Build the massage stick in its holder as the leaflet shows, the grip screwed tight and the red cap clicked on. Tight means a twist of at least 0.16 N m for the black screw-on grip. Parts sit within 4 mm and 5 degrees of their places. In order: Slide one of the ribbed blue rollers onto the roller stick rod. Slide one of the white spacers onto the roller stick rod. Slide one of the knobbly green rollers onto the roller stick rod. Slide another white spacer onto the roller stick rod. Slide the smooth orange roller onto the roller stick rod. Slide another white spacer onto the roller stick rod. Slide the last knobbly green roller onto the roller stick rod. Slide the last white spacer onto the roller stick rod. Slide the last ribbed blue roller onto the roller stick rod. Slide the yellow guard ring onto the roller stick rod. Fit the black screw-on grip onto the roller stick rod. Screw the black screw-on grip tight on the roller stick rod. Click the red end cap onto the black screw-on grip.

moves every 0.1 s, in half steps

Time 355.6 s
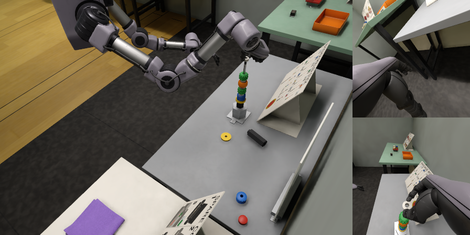C546 R560659477479591537592506539011t517526625i521559626m505544567r488541560l473539554e480658452 L532758605500600500402500479096t515512623i526395624m505394625r484394622l460398603e433686582

R500508500
R500510500
R500510500
hold
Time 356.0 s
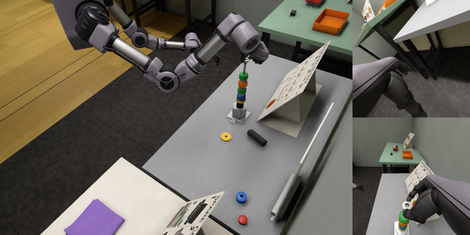C546 R560661477479591537592506539011t517526625i521559626m505544567r488541560l473539554e479659452 L532758605500600500402500479096t515512623i526395624m505394625r484394622l460398603e433686582

hold
hold
R500516500
R500534500
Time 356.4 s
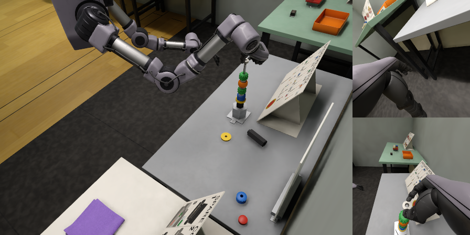C546 R560662477479591537592506539011t517526625i521559626m505544567r488541560l473539554e479660452 L532758605500600500402500479096t515512623i526395624m505394625r484394622l460398603e433686582

R498550500
R498556500
R500550500
R500538500
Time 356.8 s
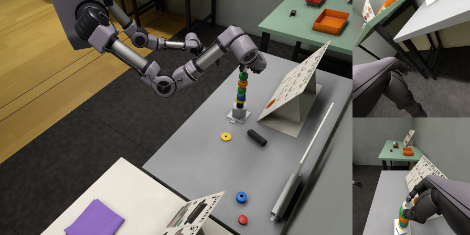C546 R559673477478590537592506539011t517526625i521559626m505544567r488541560l473539554e475664452 L532758605500600500402500479096t515512623i526395624m505394625r484394622l460398603e433686582

R500518500
R500506500
hold
hold
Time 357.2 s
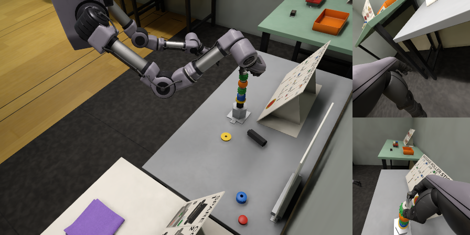C546 R559675477479591537592506539011t517526625i521559626m505544567r488541560l473539554e474665452 L532758605500600500402500479096t515512623i526395624m505394625r484394622l460398603e433686582

R500502500t500503499i500497499
R500504500t500501500i500499500
Rt500499500i500501500
R502502498i500501500
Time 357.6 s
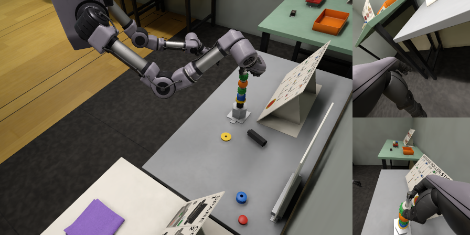C546 R560676477479591537592506539012t516524625i522560626m505544567r488541560l473539554e474665452 L532758605500600500402500479096t515512623i526395624m505394625r484394622l460398603e433686582

R509500478t500499500i500502500
R514498455500502500500t500499500
R516504429500508500500t500495500i500506500
R508516412500518500500t499493500i501511500m500500503r500499503l500499503
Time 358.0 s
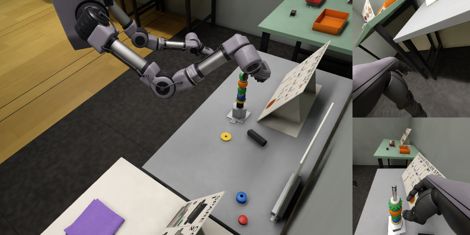C546 R563676466480590538594506535017t516522625i522563626m505544567r488541560l473539554e475662448 L532758605500600500402500479096t515512623i526395624m505394625r484394622l460398603e433686582

R491534395500534500500t499491500i501513500m500500505r500499505l500499504
R474550387500546500500t499491500i501512500m500500505r500499505l500499504
R468556388500550500500t499490499i501511499m500500504l500500503
R468556388500550500500t500494499r500500502l500500502
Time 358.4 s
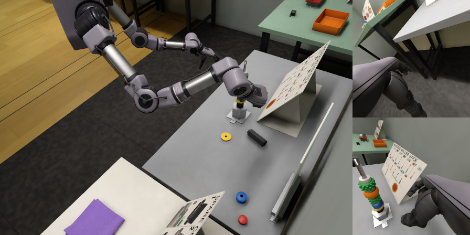C546 R558687442493590542600507502035t515511625i523579626m505543573r489540565l473538559e461664430 L531758605500600500402500479096t515512623i526395624m505394625r484394622l460398603e433686582

R470556386500550498500t500498500i500504500
R468556384498552498500t500501500
R468556388498550500500t500502500
R468558388500550500500
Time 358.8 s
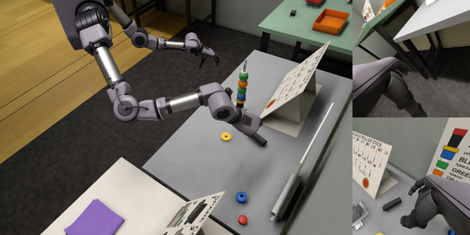C546 R552699417510591541593506465036t515511624i524581626m505543574r489540566l473538559e444661415 L531758605500600500402500479096t515512623i526395624m505394625r484394622l460398603e433686582

R470556386500552498500
R470554388500552498500
R470558388500552500500
R470558386498552500500
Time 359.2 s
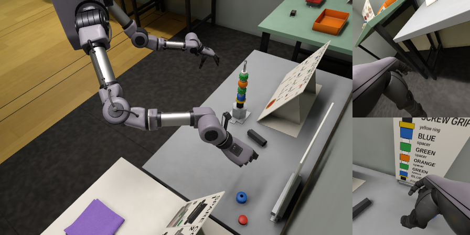C546 R546711392525590535573506432036t515511624i524581626m505543574r489540566l473538559e435659410 L532758605500600500402500479096t515512623i526395624m505394625r484394622l460398603e433686582

R470558390498550500500
R471558392498550500500
R475562405498546500500
R478566419498540500500
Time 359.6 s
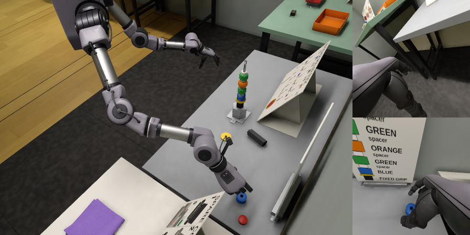C546 R540724369536590524546505411036t515511624i524581626m505543574r489540566l473538559e437663414 L532758605500600500402500479096t515512623i526395624m505394625r484394622l460398603e433686582

R486562451500524500500
R495552482500512502500
R500532496
R502512502
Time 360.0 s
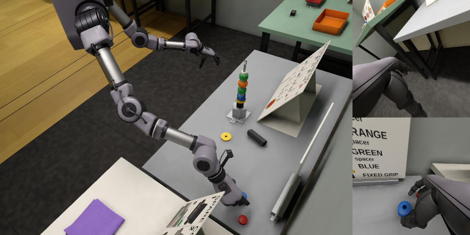C546 R539732365537590521538506408036t515511624i524581626m505543574r489540566l473538559e445667421 L532758605500600500402500479096t515512623i526395624m505394625r484394622l460398603e433686582

R500502502498500500500
R500500500
hold
hold
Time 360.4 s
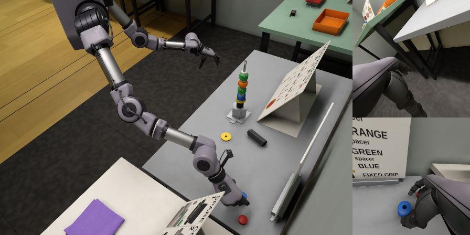C546 R539732365537590521538505408036t515511624i524581626m505543574r489540566l473538559e445667421 L532758605500600500402500479096t515512623i526395624m505394625r484394622l460398603e433686582

hold
hold
R504510502t500502500i500496500
R508518504t500504500i500495500
R510522505i500495500
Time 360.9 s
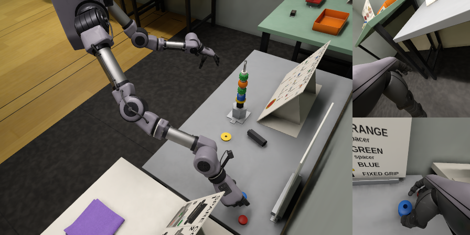C546 R540734365537590521538505408033t515513624i523578626m505543574r489540566l473538559e447668423 L532758605500600500402500479096t515512623i526395624m505394625r484394622l460398603e433686582

R508524502t500504500i500495500
R504522502t500504500i500494500
R502520502i500494500
R500514500t500504500i500494500
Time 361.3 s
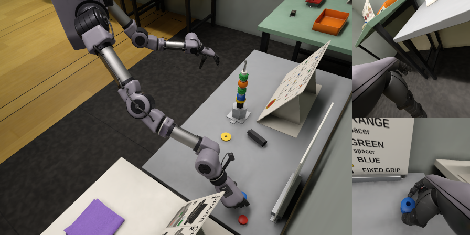C546 R541739365537590521539505408025t515517624i523572626m505543574r489540566l473538559e453667427 L532758605500600500402500479096t515512623i526395624m505394625r484394622l460398603e433686582

R500506500t500504500i500494500
Rt500504500i500494500
Ri500496499
Rt500508499i499492498m500500498r500500498l500500498
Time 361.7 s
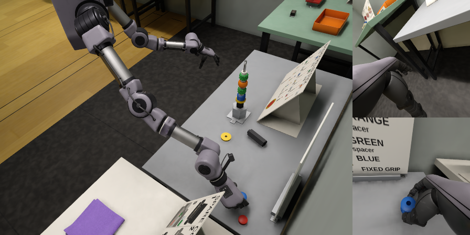C546 R541740365537590521538505408022t515518625i522568626m505543574r489540566l473538559e454667428 L532758605500600500402500479096t515512623i526395624m505394625r484394622l460398603e433686582

Rt501513498i499488496m500500497r500500497
Rt501514497i499487496m500500497l500500497
Rt501515497i499485496m500500497r500500497
R500498500t502515497m500500497r500500497l500500498
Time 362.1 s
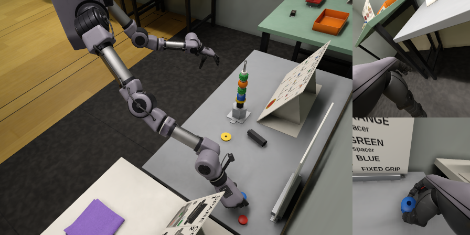C546 R541740365537590521538505408020t514520624i522567626m505543570r489540562l473538556e454667428 L532758605500600500402500479096t515512623i526395624m505394625r484394622l460398603e433686582

R500480500t502515497i499485496m500500497l500500498
R502456502500498500500t503515497m500500497r500500497l500500498
R505434518500490500500m500500497l500500498
R512424543500480500500m500500497r500501497l500501498
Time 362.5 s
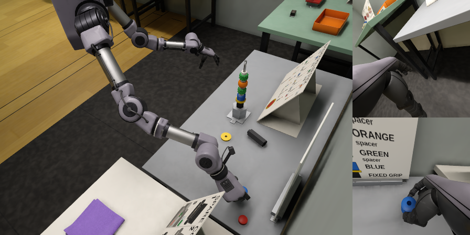C546 R542729368536591522543505410020t514520624i522567626m505544566r489540559l473538554e445667422 L532758605500600500402500479096t515512623i526395624m505394625r484394622l460398603e433686582

R519426569502468500500
R523426589502458500500i499484495m500501497r500501498l500501498
R525426597502454500500
R525426595502454500500
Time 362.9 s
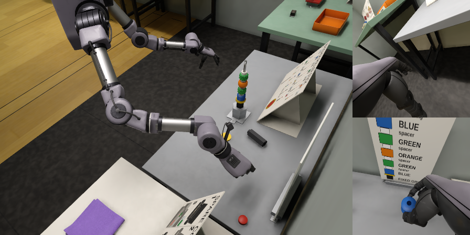C546 R546713388528591532567505426021t514520624i522567626m505544563r488541557l473539552e436662413 L532758605500600500402500479096t515512623i526395624m505394625r484394622l460398603e433686582

R527424598502452500500m500501499r500501499l500501499
R527424598502452500500
R527424598502454500500
R527426598502454500500
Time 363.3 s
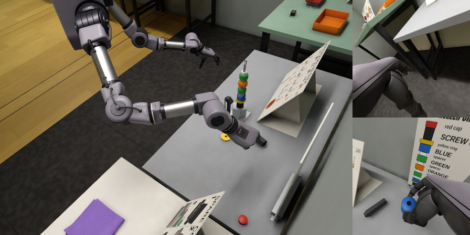C546 R551698409516591539588505452021t514520624i522567626m505545562r488542556l472540551e439657410 L532758605500600500402500479096t515512623i526395624m505394625r484394622l460398603e433686582

R527426598502454500500
R529422602502452500500
R529426598500454500500
R529426598500454500500
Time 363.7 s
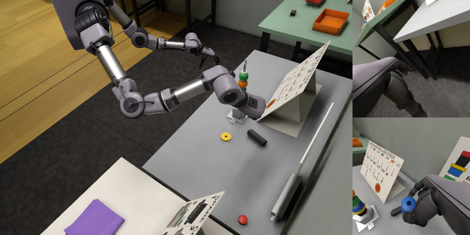C546 R556682431501591542599505485021t514520624i522567626m505545562r488542556l472540551e450658417 L532758605500600500402500479096t515512623i526395624m505394625r484394622l460398603e433686582

R527426598502454500500
R527426598502454500500
R527426598500456500500
R525428597500458500500
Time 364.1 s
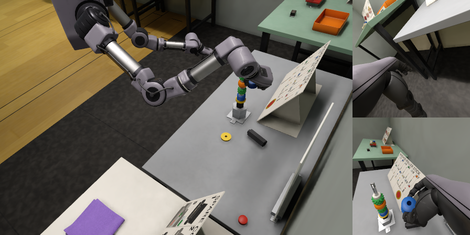C546 R561666452487591540598505519021t514520624i522567626m505545562r488542556l472540551e469658433 L532758605500600500402500479096t515512623i526395624m505394625r484394622l460398603e433686582

R519436593500462500500
R512446585500468500500
R501462568500480500500
R494480546500492502500
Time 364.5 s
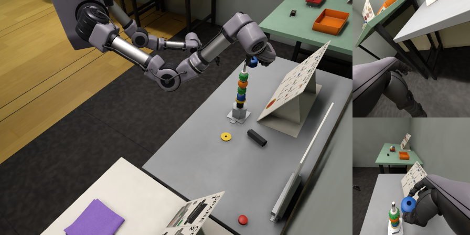C546 R563655468480591537592505538021t514520624i522567626m505545562r488542556l472540551e481653448 L532758605500600500402500479096t515512623i526395624m505394625r484394622l460398603e433686582

R493494524
Rt504515497r500501500
R500500500
hold
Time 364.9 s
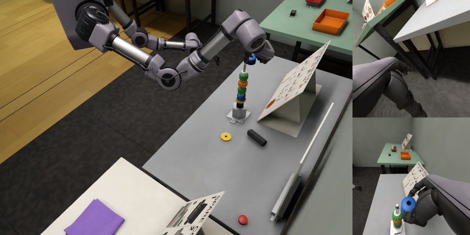C546 R562655470479590537592506538021t515520624i522567626m505545562r488543556l472540551e482653449 L532758605500600500402500479096t515512623i526395624m505394625r484394622l460398603e433686582

hold
hold
hold
R495500512
R491500524
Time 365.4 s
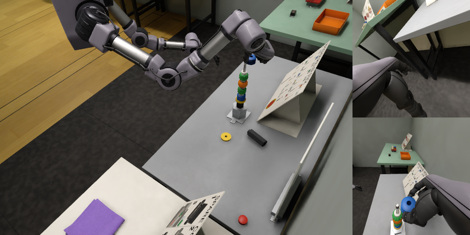C546 R562655471479590537592506538021t516520624i522567626m505545562r488543556l472540551e482654450 L532758605500600500402500479096t515512623i526395624m505394625r484394622l460398603e433686582

R486502529
R487502527
R491502522
R495504514
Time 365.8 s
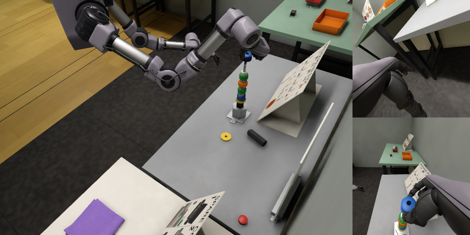C546 R559656477479591537592506538021t516520624i522567626m505545562r488543556l472540551e480657452 L532758605500600500402500479096t515512623i526395624m505394625r484394622l460398603e433686582

R498506508
R498508502
R500508500
R500508500
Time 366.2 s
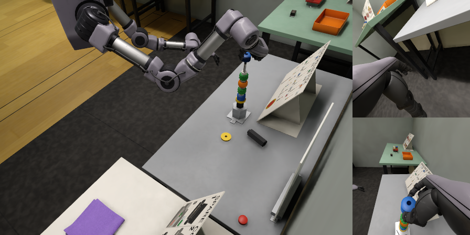C546 R559657478479590537592506538021t516520624i522567626m505545562r488543556l472540551e480658452 L532758605500600500402500479096t515512623i526395624m505394625r484394622l460398603e433686582

R500508500
R500508500
hold
hold
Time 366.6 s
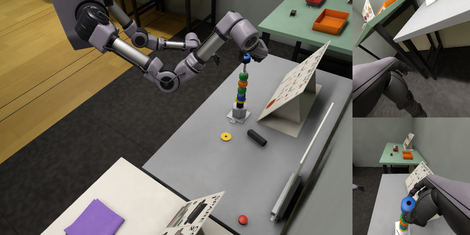C546 R559659478479590537592506538021t516520624i522567626m505545562r488543556l472540551e479659452 L532758605500600500402500479096t515512623i526395624m505394625r484394622l460398603e433686582

hold
R500514500t502516497
R500530500
R500544500
